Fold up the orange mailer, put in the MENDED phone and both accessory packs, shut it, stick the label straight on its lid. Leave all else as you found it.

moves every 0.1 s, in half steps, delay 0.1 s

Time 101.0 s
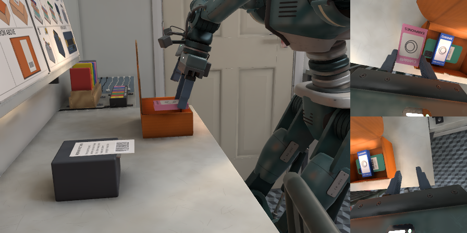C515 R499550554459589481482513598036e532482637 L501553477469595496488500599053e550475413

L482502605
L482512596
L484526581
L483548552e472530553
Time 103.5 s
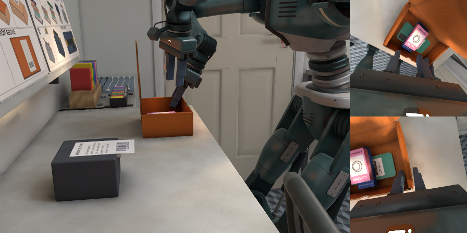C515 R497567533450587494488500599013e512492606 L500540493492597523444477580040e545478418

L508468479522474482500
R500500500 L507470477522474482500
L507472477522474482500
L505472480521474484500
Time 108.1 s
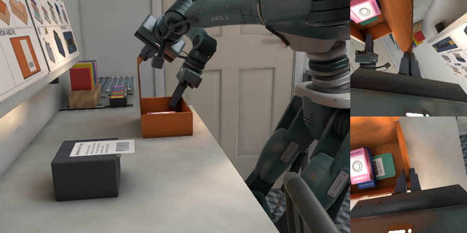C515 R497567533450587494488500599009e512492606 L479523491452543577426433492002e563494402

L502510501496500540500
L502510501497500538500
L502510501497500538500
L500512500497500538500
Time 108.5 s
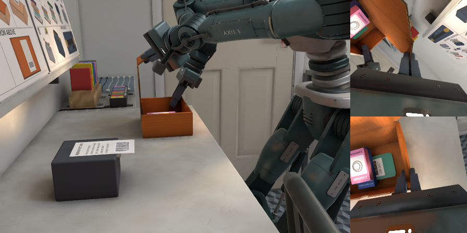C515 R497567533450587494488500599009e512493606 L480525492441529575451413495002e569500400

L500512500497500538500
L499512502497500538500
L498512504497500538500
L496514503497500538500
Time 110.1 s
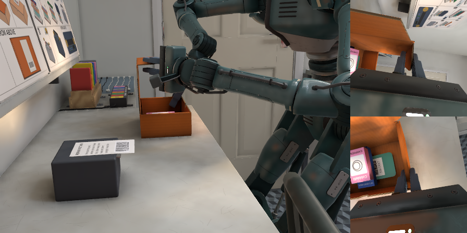C515 R497567533450587494489500599009e512493606 L480528492433499575503400501020e583539416

L507494499504500460500
L504492497504500460500
L503494499504500460500
L503492499504500460540
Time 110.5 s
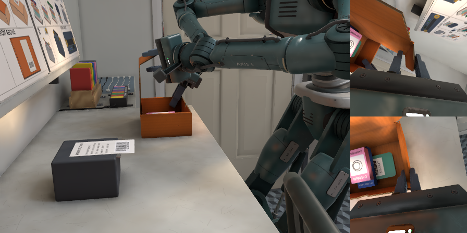C515 R497567533450587494489500599009e512492606 L481526492435515575474403497030e575515402

L509492491504500460540
L513490482504500460540
L524486469504500460538
L533482460504500460500
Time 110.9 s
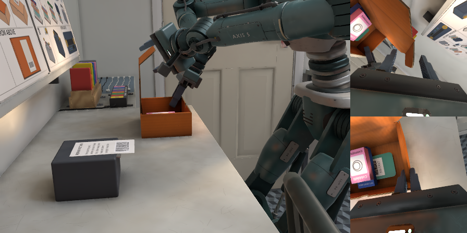C515 R497567533450587494489500599009e512492606 L484524489442531575447415494061e571498399

L537480452505500462500
L533484447505500462500
L515502443503500462500
L494522439503502462500
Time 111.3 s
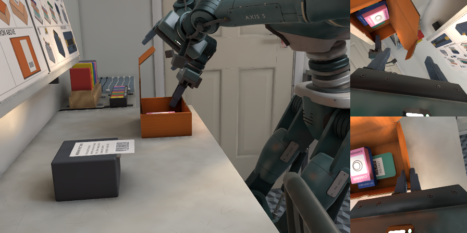C515 R497567533450587494489500599009e512492606 L491521478452543576426434491085e579493395

L477536437506502461500
L469544436506500461500
L464546438503498462500
L461544443503496463500
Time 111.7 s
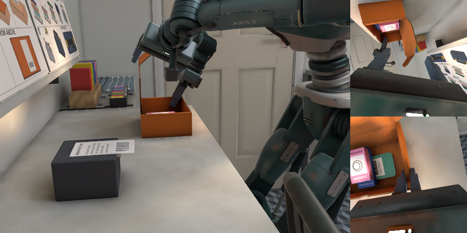C515 R497567533450587494489500599009e512492606 L486529465466552579410458489085e576495396

L456542458503492466500
L449540473506486470500e447504530
L443536485506478470500
L438534494505474471500
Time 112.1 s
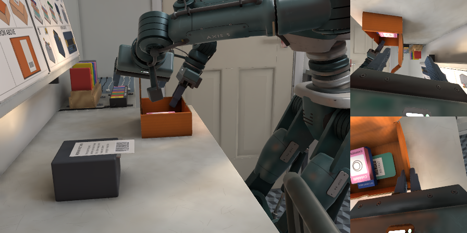C515 R497567533450587494488500599009e512492606 L476537456474556579403483481085e566497401

L443534507504476478500
L451538523504480482500
L466540546501488489500
L487540563500498496500
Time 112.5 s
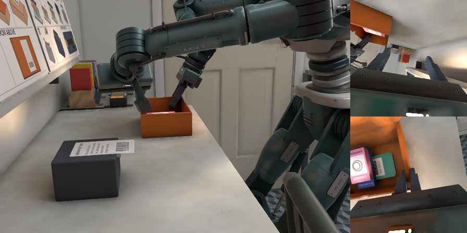C515 R497567533450587494488500599009e512493606 L465545459471557577406500465085e555499409

L515526552500506500500
L535510533499512502500
L543502526499518502500
L542502536500524500500e497494501
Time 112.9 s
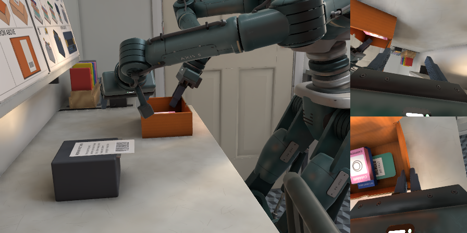C515 R497567533450587494488500599009e512493606 L468550469476558578404500471085e553502412

L535500546501524498500e491498509
L529498554501522498500e487498513
L520498554503516499500
L510498552502508501489
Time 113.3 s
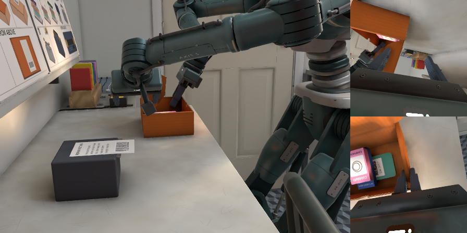C515 R497567533450587494487500599009e512492607 L475550478489558581401500486085e552502413

L504498542
L502498532500500500479
L500498522
L498500521500498500479
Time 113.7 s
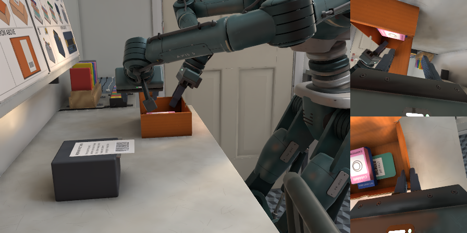C515 R497567533450587495489500599009e512492606 L476550486491558581401500489062e550502415

L498500521
L499500520500500500479
L499500515
L498500513500500500480
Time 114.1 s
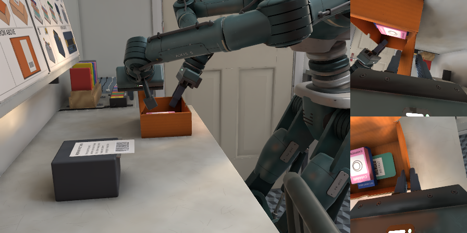C515 R497567533450587495489500599009e512493606 L476550490491558581401500489032e549502416

L499500511
L500500509500498500477
L504500506
L506500505
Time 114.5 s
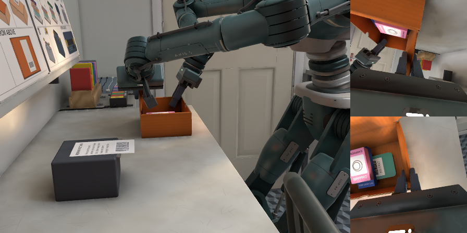C515 R497567533450587495489500599009e512493606 L476550492491558581401500488009e548502417

hold
hold
hold
R501496498500500500521
R505490498
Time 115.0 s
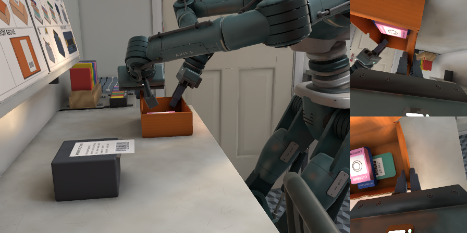C515 R497567534450587494488500599010e512492606 L477550492491558581401500489008e549502417

R516472499
R526454502 L500500500
R528446507498502499500
R525448512495502497500
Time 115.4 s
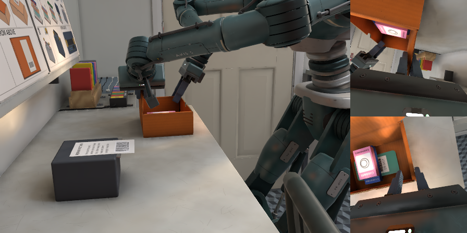C515 R501560534450587494488500599030e512488608 L477550492490558581401500488008e549502417

R512464521485506490500 L500500500500500500500
R496480531477510484500
R486488538471514481500
R481490539469514482500
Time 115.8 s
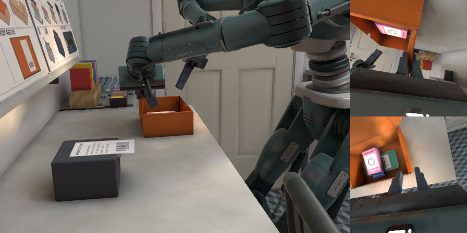C515 R503554538456589487493510599030e517486617 L477550492490558581401500488008e549502417

R481492539469514480500
R481492538469514480540
R480492532472516480540
R477492529475518479540
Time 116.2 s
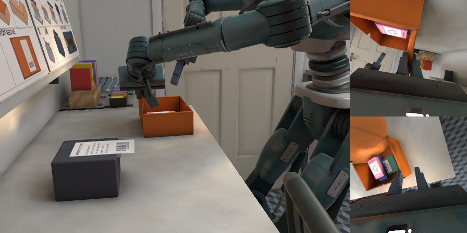C515 R498551547468590469508535593038e532486637 L477550492491558581401500488008e549502417

R475492523476518477540
R474494521476518477534
R472492515478520476500e513496511
R471492510481520475500e503494504
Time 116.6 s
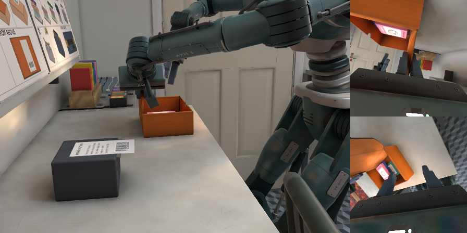C515 R493550551477588458525547585069e537487642 L477550492491558581401500488008e549502417

R470492507481522475500
R470494507482522473500
R471494510482522473500
R470494507481520475500
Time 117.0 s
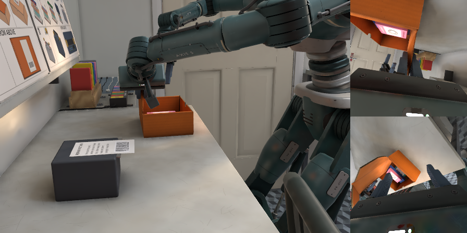C515 R487548553487585449547550572085e537486642 L477550492491558581401500488008e549502417

R470492507481522475500
R470494507481522475500
R469494505481522475500
R470494503484522474500
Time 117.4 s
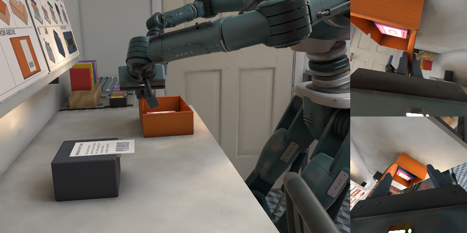C515 R480547555494579439567548556085e536488641 L477550492491558581401500488008e549502417

R466494501484524474500
R467496499485526477500
R466496497485526477500
R464494496487526476500
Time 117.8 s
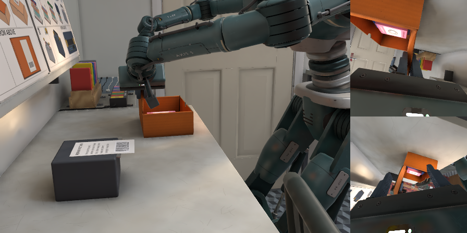C515 R473546555497572431584539538085e534490638 L477550492491558581401500488008e549502417

R463496493487526476500
R464496491487526476500
R463496493487526476500
R463496493487528476500
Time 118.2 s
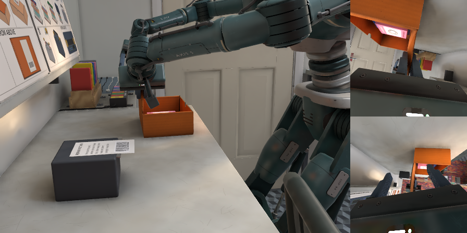C515 R465544553496566425595525517085e530492635 L477550492491558581401500488008e549502417

R464496491487528476500
R465496489487526476500
R469504480490522479500e480502477
R478514467494518486500
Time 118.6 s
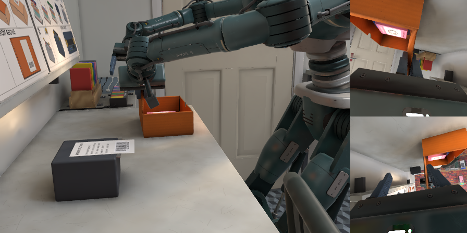C515 R458543551493560420600507496085e527494631 L477550492491558581401500488008e549502417

R492524449496510494500
R506532438499502497500
R525524454500494500500
R543510477500486500500
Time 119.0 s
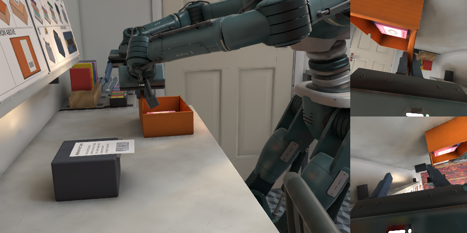C515 R456548541490558419599500488085e523496625 L477550492491558581401500488008e549502417

R552504481500480500500
R552504472500476500500
R545504462500476500500
R541504458500476500500
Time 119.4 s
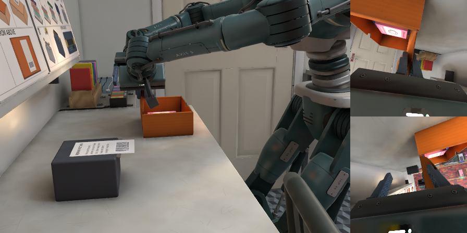C515 R465549537500557418600500500084e523497625 L477550492491558581401500489008e549502417

R532504453500484500500
R523502453500492500489
R514498462e487492485
R507498472500500500478
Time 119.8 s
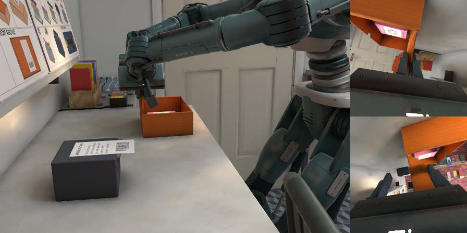C515 R471550528510557419599500512082e520498621 L477550492491558581401500489008e549502417

R506498479
R505500480500500500479
R504500482
R502500483500500500480
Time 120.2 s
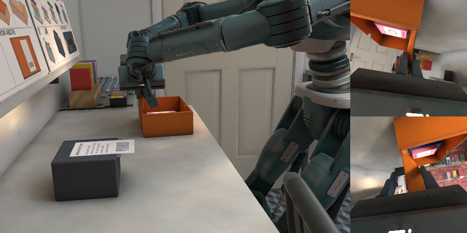C515 R473549523510557419599500512052e519497619 L477550492490558581401500488008e549502416

R502500483
R503500486500502500481
R503500490
R503500495499500502477
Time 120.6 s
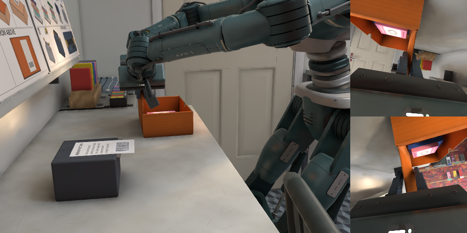C515 R474549519510558419599499512023e518497617 L477550492490558581401500488008e549502416

R504500496
R506502496500500500500
hold
R502502496
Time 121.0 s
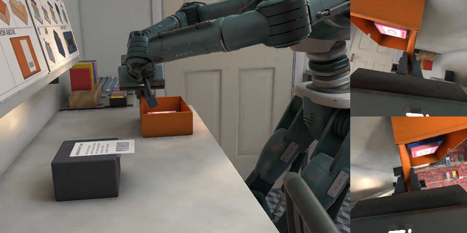C515 R475549518511557419599500513009e518497617 L477550492491558581401500489008e549502417

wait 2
R507500499500502500510 L504500500501498498510
R512500499500502500521 L511500501501498498524
R514500503 L513500500
R513500504500502500522 L514500498500498500528
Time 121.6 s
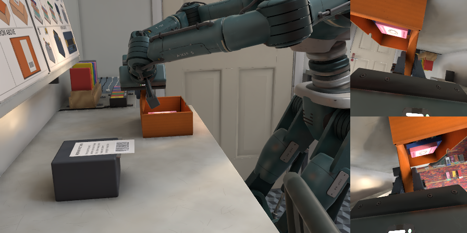C515 R476549518511557419599500513026e518497619 L479550492491558581401500489024e550502415

R512500504 L514500498
R512500504500500500520 L516500499500500500526
R513500504 L516500499
R513500504500500500521 L515500501500500500524
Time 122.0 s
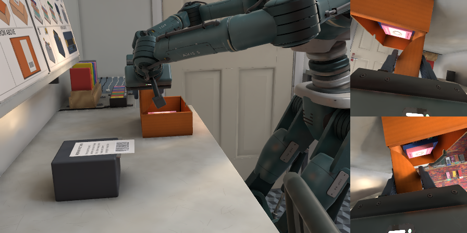C515 R479549519510557419599500512057e519496621 L482549492491558581401500489060e552502413

R513500504 L514500498
R513498504502500501518 L513498491
R509482509509500500500 L511482456e523484476
R505462513517500502500 L506468420500500500460e532476467
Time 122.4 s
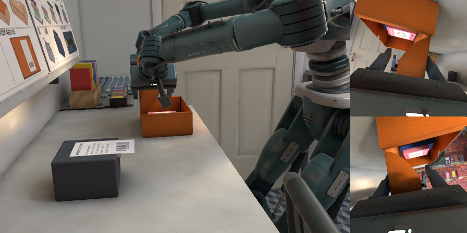C515 R482549520510558419599500512082e520496622 L484549492491558581401500488080e554502411

R498440517525500503500 L501466411500502504460e533482469
R496428516531500504500 L497478425500506509460e523492480
R497418501533500505500 L492498454497514519464
R500414482531500504500 L486514479497520528500
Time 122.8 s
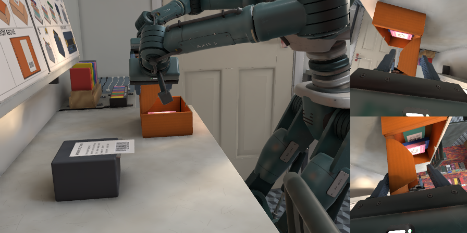C515 R482536524507573432599501512085e519478621 L485543474490558581401495491052e560498405

R500414464526500506500e485416446 L483522494496524531500
R498420454523500507461 L482522496496522531500
R497440438520500505500 L483524494496522531500
R492462422515502505500 L483524494497522532500
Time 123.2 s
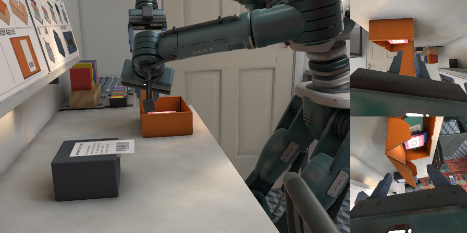C515 R482518516503585448599503512078e516462608 L481548472490558581404473508030e558503408

R488480407511500505500 L481524493497522532500
R487490400509500504500 L483522494496522531500
R488494398507500504500 L483522494495522533500
R489496405506500505500 L483522494495524533500
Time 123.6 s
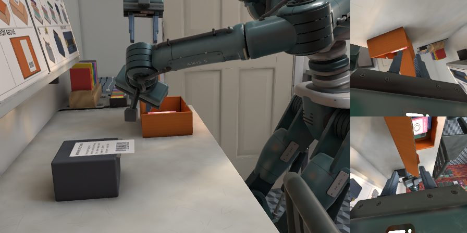C515 R480515499501589455599505512047e513459592 L478552470490558581414454522030e556506411

R492498440 L483524494496524531500
R497498479 L483522494497522532500
L482522496497522532500
R501498503500500500500 L483522498496522531500
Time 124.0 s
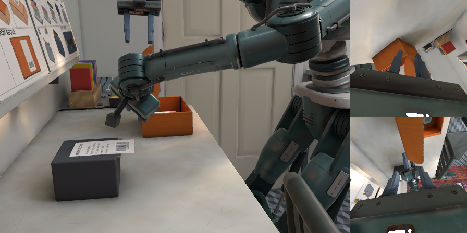C515 R479514485499590457599507512046e512459577 L474557469490558581433436537030e553509415

R500500500 L487524509496522531500e486508520
Re504492497 L490522520497520530500
L494520535497520530500
L499522547496518527500
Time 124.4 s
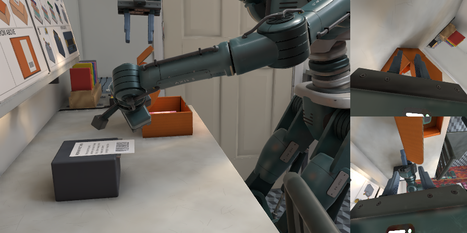C515 R479514485499591458599507512046e512458577 L472562471490557581456424548030e550512420

L502524550497518525500
L499522551498518526500
L499520551497518528500
L501520547497518525500
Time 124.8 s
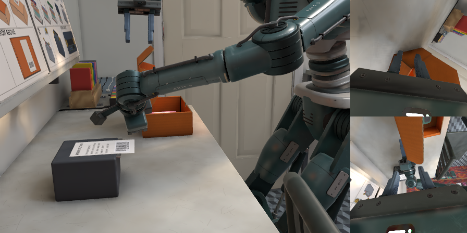C515 R479514485499591458599507512046e512458577 L471566481490557581478419555030e549516424

L501512530496512516500
L499506511
hold
hold
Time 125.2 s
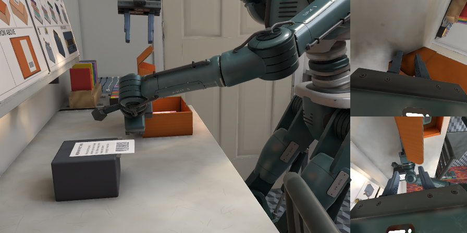C515 R479514485499591457599507512046e512458577 L471569488490558581494418558030e548518427

R504518502 L504500502
R510536503 L505500503
R512544504500502500500 L507500504
R512542504 L507500504
